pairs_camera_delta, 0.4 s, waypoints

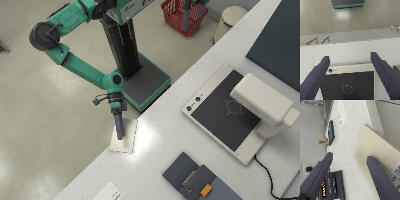R -120 146 832, 15 99 -1, -1 1 100, 67. L 162 -302 760, 5 40 92, 70 -67 25, 80. Camera 1777, -5 -40 -92

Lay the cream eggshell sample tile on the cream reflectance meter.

R: position x=-24 y=-33 z=-3 rotation rx=-3.3 ry=-4.8 rz=-12.3 grip=+1 | L: position x=-1 y=+0 z=+0 rotation rx=-0.1 ry=+0.1 rz=+0.0
